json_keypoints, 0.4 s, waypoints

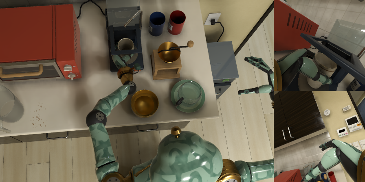R 347 -233 444, 36 91 -22, 89 -26 39, 81, tips 13 -10 103, 18 89 104, 3 90 105. L 636 101 85, 82 -47 -34, -50 -87 0, 62, tips 13 -1 106, 17 -78 107, 3 -73 105. Camera 54 140 1309, 30 -5 -95, -9 -100 3
{"right": {"points": [303.8, -342.2, 470.1, 302.3, -220.4, 424.2, 391.4, -246.2, 463.1], "thumb": [12.6, -10.3, 103.3], "index": [17.8, 89.0, 104.3], "middle": [3.4, 89.6, 105.3]}, "left": {"points": [538.1, 157.5, 125.8, 615.9, 65.7, 85.4, 656.7, 137.2, 85.4], "thumb": [13.4, -0.6, 105.7], "index": [17.1, -78.2, 107.3], "middle": [3.0, -72.9, 105.1]}}

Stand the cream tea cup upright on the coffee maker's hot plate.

{"right": {"points": [304.3, -342.0, 470.0, 302.8, -220.2, 424.1, 391.9, -246.0, 463.0]}, "left": {"points": [541.7, 155.7, 117.8, 623.2, 70.5, 77.5, 656.5, 129.0, 77.5], "thumb": [13.7, -18.7, 106.5], "index": [17.5, -72.2, 108.2], "middle": [3.3, -65.3, 104.1]}}
